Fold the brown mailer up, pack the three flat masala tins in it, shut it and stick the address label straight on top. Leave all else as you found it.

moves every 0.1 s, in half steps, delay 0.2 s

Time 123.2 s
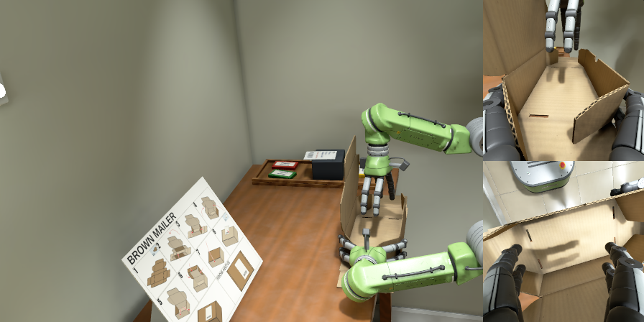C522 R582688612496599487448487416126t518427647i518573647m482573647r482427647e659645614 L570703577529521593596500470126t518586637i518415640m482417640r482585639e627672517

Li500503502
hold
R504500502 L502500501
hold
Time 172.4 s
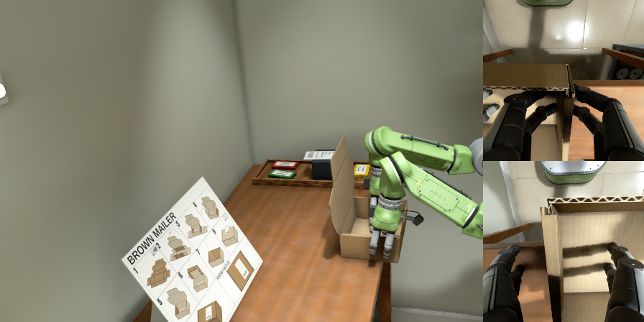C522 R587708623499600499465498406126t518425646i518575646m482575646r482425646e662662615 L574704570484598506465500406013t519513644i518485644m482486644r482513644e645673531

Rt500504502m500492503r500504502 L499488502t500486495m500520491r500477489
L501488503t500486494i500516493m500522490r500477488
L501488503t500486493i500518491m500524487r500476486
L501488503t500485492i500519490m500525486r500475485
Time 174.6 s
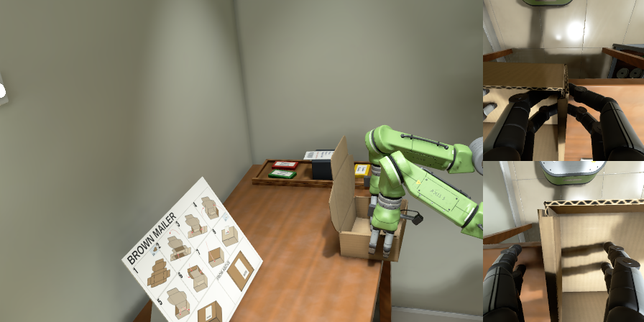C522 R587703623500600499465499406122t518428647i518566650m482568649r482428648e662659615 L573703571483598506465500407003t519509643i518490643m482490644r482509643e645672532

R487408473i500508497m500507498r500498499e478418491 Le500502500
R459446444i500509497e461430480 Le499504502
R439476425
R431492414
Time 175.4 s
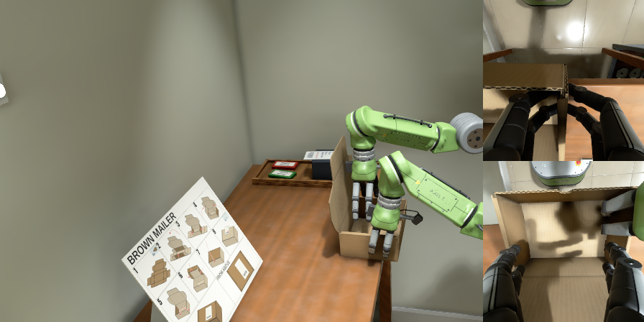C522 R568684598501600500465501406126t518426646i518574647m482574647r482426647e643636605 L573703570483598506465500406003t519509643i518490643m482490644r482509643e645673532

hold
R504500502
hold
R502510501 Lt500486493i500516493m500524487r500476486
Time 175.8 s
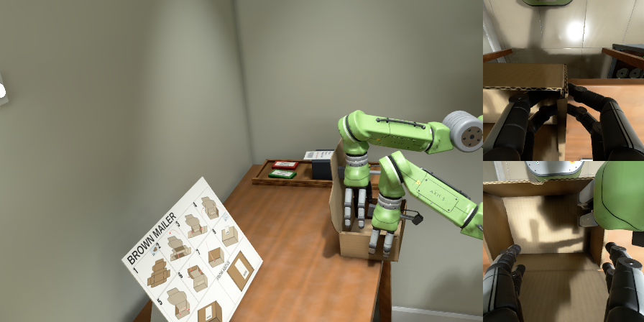C522 R565684594500600500465500406126t518426646i518574647m482574647r482426647e640635603 L573703570483598506465500406003t519509643i518490643m482490644r482509643e645673532

R500526500 Lt500489495i500511496m500520490r500480489
R501530503 Lt500492496i500508497m500517492r500483491
R504522506 Lt500493497i500506498m500515493r500485492
R505516507 Lt500494497i500505498m500513494r500486493
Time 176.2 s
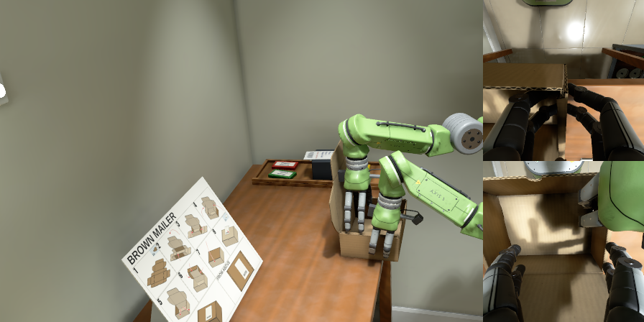C522 R564688594500600500465500406126t518426646i518574647m482574647r482426647e640637603 L573703570484598506465500406004t519509644i518489644m482490644r482509644e645673532

R505520507m500499500 Lt500495498i500504499r500487494
R505524507i500497501 Li500504499m500512495
R507528508m500496501 Lt500496498i500504499m500512495r500488494
R507532508i500494503 Li500504499m500511495
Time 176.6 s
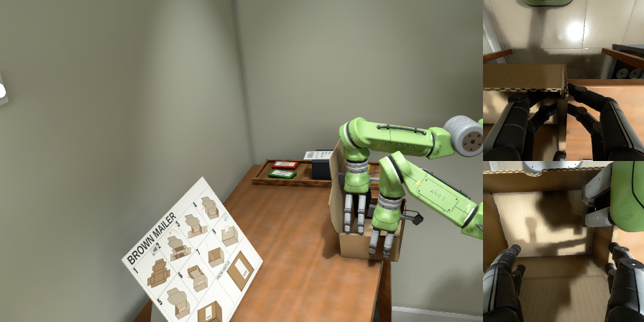C522 R564690596499600498466497406126t518426646i518578645m482578645r482426647e641639604 L573704570484598506465500406006t519509644i518487644m482489645r482510644e645673532

R507536508i500492504m500493503 Lr500489494
R508536506i500489505m500491504 Lt500497498i500503499
Ri500486506m500489505
Ri500484506m500486506
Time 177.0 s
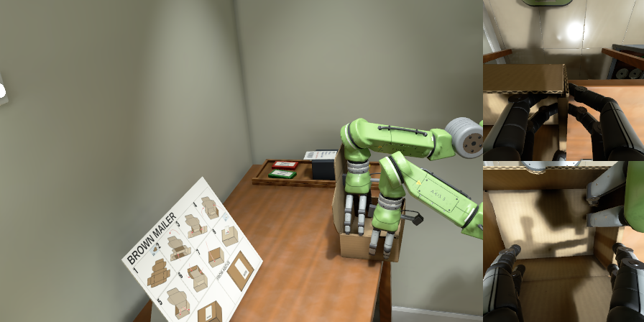C522 R565692597497600495466494406126t518426646i518583643m482582643r482426647e642641606 L574704570484598506465500406007t519509644i518487645m482489645r482510644e645673532

Ri500482507m500485506 Lm500510495
Ri500481507m500484507 Lt500497499r500489495
Ri500481507m500483507
Ri500480507m500482507 Lm500511495
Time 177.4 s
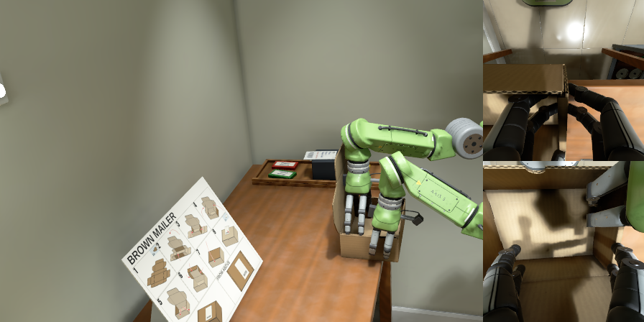C522 R565692596496600494466493406126t518426646i518581643m482580644r482426647e642642606 L574704570484598506465500406007t519509644i518487645m482489645r482510644e645673532

R505510503i500479508m500482507 Lt500490495i500513494m500520489r500481489
R504474502i500479508m500481507 Lt500482490i500525486m500531481r500471481
R501458512i500481506 L490494502i500526486m500532480r500470480
R504464529i500496501m500498500 L473496509r500471481
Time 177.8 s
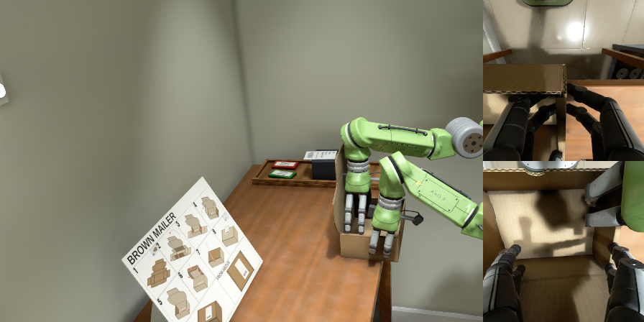C522 R564690596498600494466494406126t518426646i518574647m482573647r482426647e642641606 L573704570484598506465500406005t519508643i518488644m482489645r482509643e645673532

R507478544i500510497m500509497 L462496514i500524487
R508486551i500514496m500512496e499500520 L458496517
R505486552m500509497e498502521 L458498517m500532480e477496511
R505488552i500505498 L456498516e462482517
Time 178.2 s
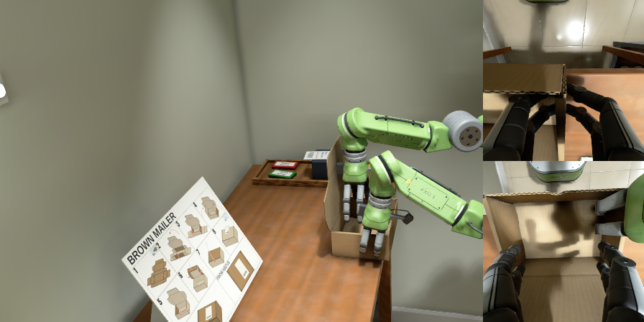C522 R565684603500600499465499406124t518426646i518566650m482567649r482426647e641636607 L566703572484598506465500406004t519508643i518488644m482489644r482508642e640671534

R504484549m500502499 L456496516e460478518
R506486550i500501499 L456498516
R505490538 L467498512
R504494518
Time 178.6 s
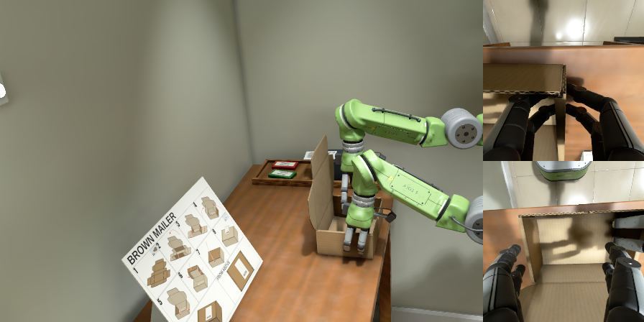C522 R566681616500600500465500406126t518426646i518573647m482574647r482426647e641636613 L555703577484599506464500407004t519508643i518488644m482489644r482508642e630666539

hold
hold
L503498499
hold
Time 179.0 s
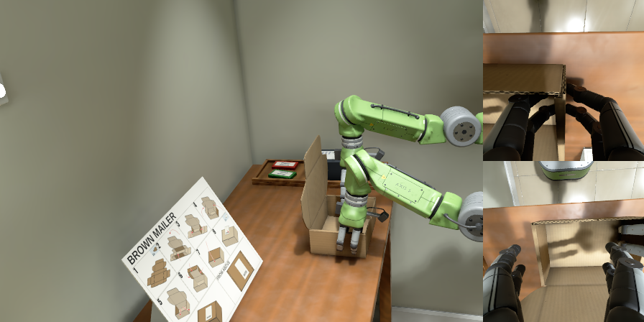C522 R566680619500600500465500406126t518426646i518574647m482574647r482426647e641635614 L553703577484598506465500406004t519508643i518488644m482489644r482508642e628666539

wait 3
Rt500506500i500495500m500495500r500505500 Lt500492496i500513494m500518491r500485492
Lt500501500i500501500m500501500r500499500
Rt500505500i500495500r500504500 Li500499500m500499500r500501500
Rt500504500i500495500m500496500r500504500 L503498499t500501500i500499500m500499500r500501500
Rm500496500r500504500 Lt500501500i500498500m500499500r500501500
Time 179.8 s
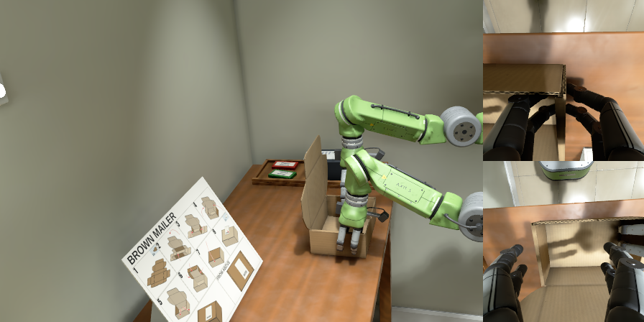C522 R566680618500600500465500406122t518431647i518569647m482569647r482431647e641635614 L553703577483598506465500406006t519509643i518487644m482488645r482510643e628666539

Rt500503500 Lt500502500i500498500m500498500r500502500
Rt500505502i500490502m500490502r500510502 Lt500512502i500490501m500489501r500511502
Rt500499500i500500499m500499500r500500499 Lt500518503i500485502m500482501r500517503
Rt500504501i500492501m500492501r500508501 Lm500485501r500516503
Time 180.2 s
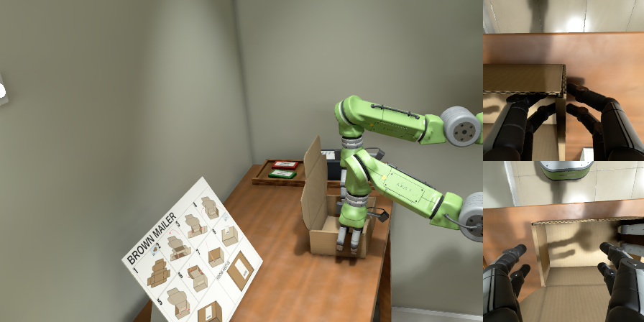C522 R566680618500600500465500406113t518435647i518564647m482565647r482436647e641635614 L553703577483598506465500406011t519511643i518485645m482486645r482512644e629666539

Rt500499499i500505499m500504499r500496499 Lt500510501
Rt500499499 Li500496500r500505500
Ri500505499 Li500498500r500503500
Rm500502499
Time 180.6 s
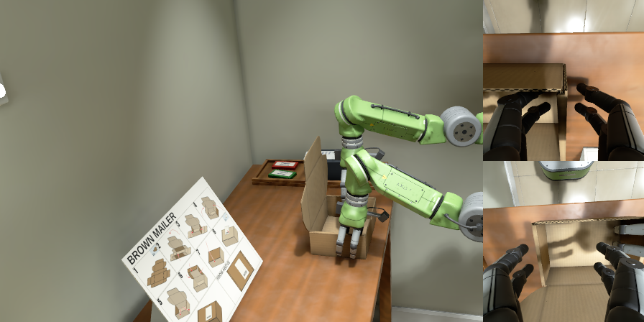C522 R566680618500600500465500406105t518438648i518559648m482559648r482441648e641635614 L553703577483598506465500406041t519528646i518471646m482470646r482528647e629666539

hold
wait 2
R507498508500506500500 L502472501
R512498524500514500500 L502426501
R518498536500520500500 L504406491504494497500
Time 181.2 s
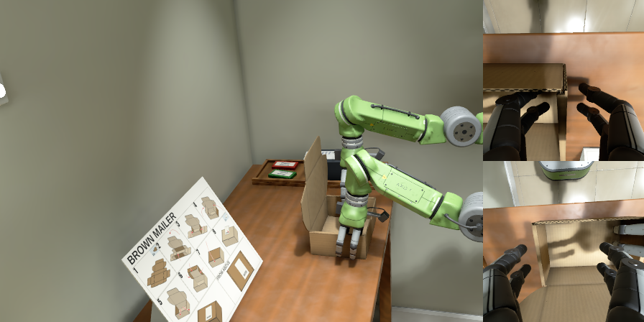C522 R566680618500600500465500406113t518436646i518564647m482564647r482436647e641635614 L553703577483598506465500406045t519531646i518470646m482469646r482531647e629666539

R520498537500524500500 L507418477507484490500
R520496537500524500500 L507446463512476486500
R518496536500522500500 L507472454514470485500
R517498538502522501500 L508490453514470485500
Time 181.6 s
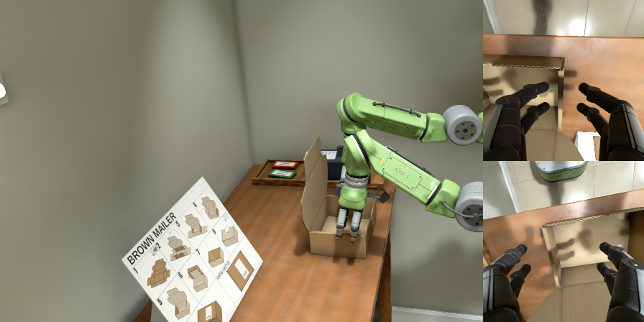C522 R569680626500600500450500413113t518436646i518564647m482564647r482436647e644635618 L554685574487599509472505404045t519531646i518469646m482469646r482531647e625655538

R515498537502522501500 L509494455514470485500
R516498535500522500500 L509494455514470485500
R514498534500522500500 L512494454517468484500
R513498536500522500500 L513496455517468484500
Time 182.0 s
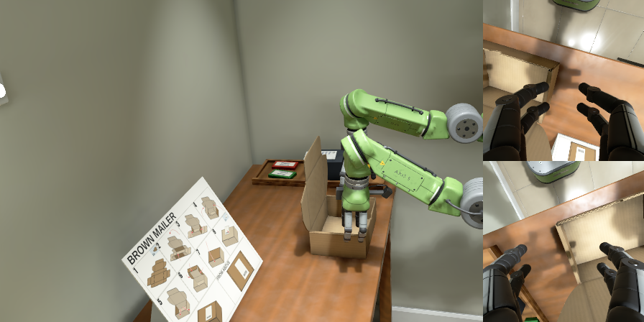C522 R572680634500600500436500423113t518436646i518564647m482564647r482436647e647635621 L556683564495598518497518402045t519531646i518469646m482469646r482531647e626652530

R512500533500522500500 L515498456514470485500
R511500532500522500500e500502509 L514500458514470485500e514482471
R508498533500522500500 L516500459515470483500
R508500533500522500500 L519500458514470485500
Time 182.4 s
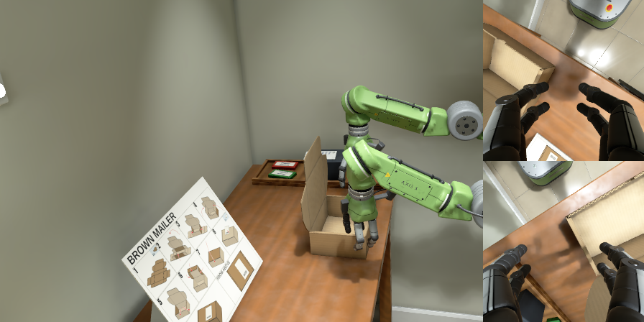C522 R574680641500600500425500434113t518436646i518564647m482564647r482436647e648635623 L558682556500596528519528406045t519531646i518469646m482469646r482531647e629650525

R508502533500524500500 L521502459514470485500
R508498533502524501500 L520500461514470485500
R508498533502522501500 L520502461514470485500
R507500530500522500500 L520502461514470485500e516510477
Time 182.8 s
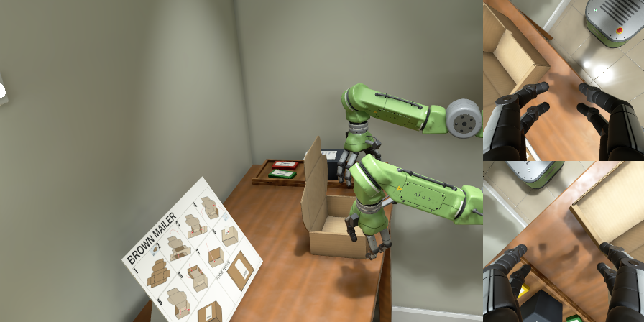C522 R576680648500600500415500448113t518436646i518564647m482564647r482436647e648634627 L562682547503592540544534417045t519531646i518469646m482469646r482531647e633648518

R506500532500522500500e496500509 L521502459517468484500e518508478
R504500531500522500500e496502509 L521502459517468484500e521502479
R504498531500522500500 L522502462514470485500e521506481
R507500530500522500500 L522502462514470485500e517514484
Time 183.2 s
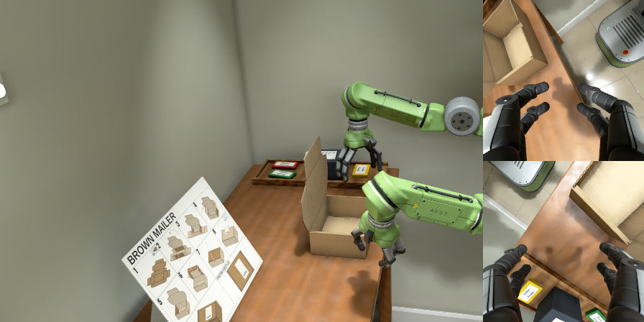C522 R577680656500600500406500465113t518436646i518564647m482564647r482436647e648634631 L566682538502585553569537438045t519531646i518469646m482469646r482531647e640649512

R506498532502522501500 L522502462514470485500e517514484
R506500532500522500500 L522502462514470485500e519514485
R504500531500522500500 L522502462515470483500e520512488
R506500532500522500500 L521502459517470484500e520510488
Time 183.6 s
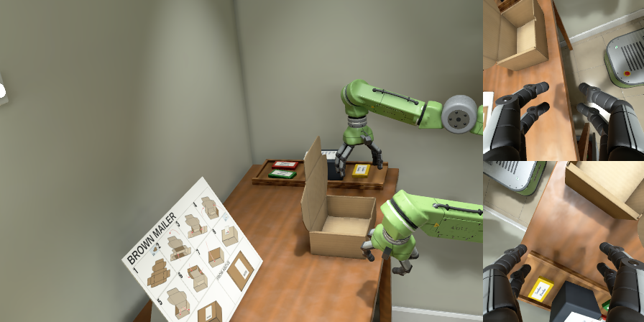C522 R578681663500600500402500480113t518436646i518564647m482564647r482436647e647633633 L570683530499579561583535457045t519531646i518469646m482469646r482531647e644651510

R506498532501522503500 L521502459516470486500e521510488
R506500532501524503500 L522504462514470485500e522508491
R506500532500524500500 L521502463514470485500e520510492
R506498532500522500500 L522502462514470485500e519512494
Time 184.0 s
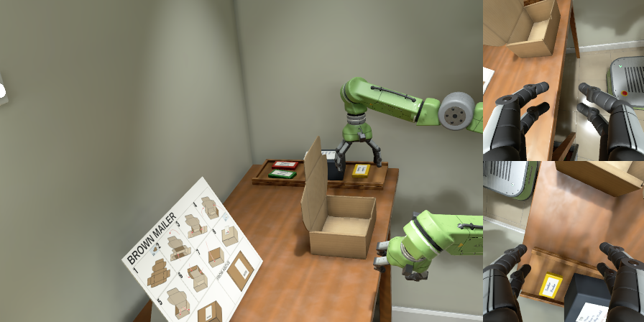C522 R578681671500600500400500499113t518436646i518564647m482564647r482436647e647632638 L574684521491571570595527485045t519531646i518469646m482469646r482531647e650654507

R504500531500522500500 L522504462514470485500e521508495
R505498530502522501500 L522502462516470486500e520506496
R507500530502522501500 L522502462517470484500
R506500532500522500500 L523502462515470483500
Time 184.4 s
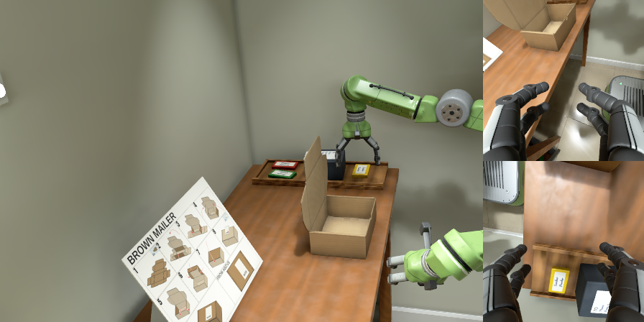C522 R579681677500600500401500514113t518436646i518564647m482564647r482436647e646630641 L578684513483565574598517507045t519531646i518469646m482469646r482531647e654655506

R504500531500522500500 L523502462514470485500
R504500524500518500500 L517502471510476489500
R504500511 L507500486505488494500
R504498502
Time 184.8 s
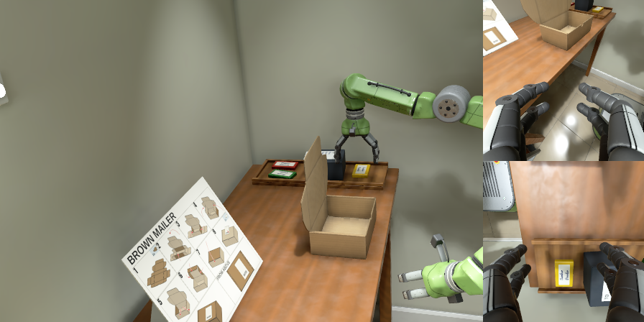C522 R580682685500600500405500533113t518436646i518564647m482564647r482436647e645628645 L583685504472558576594502534045t519531646i518469646m482469646r482531647e659655506

hold
hold
R503494499 L503494499
R503482499 L503482499
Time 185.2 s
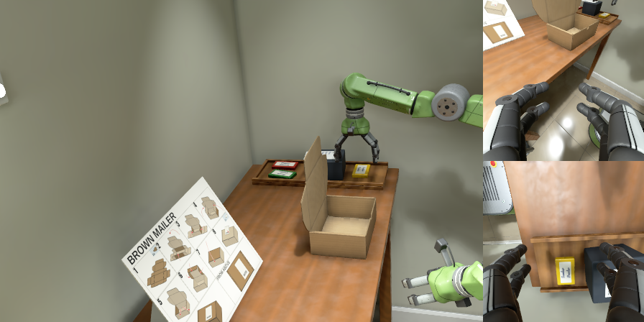C522 R580681685500600500406500534113t518436646i518564647m482564647r482436647e645628645 L583685503470557576593500537045t519531646i518469646m482469646r482531647e659655506

R503476499 L502476501e498496499
R501484498
L503496499
hold
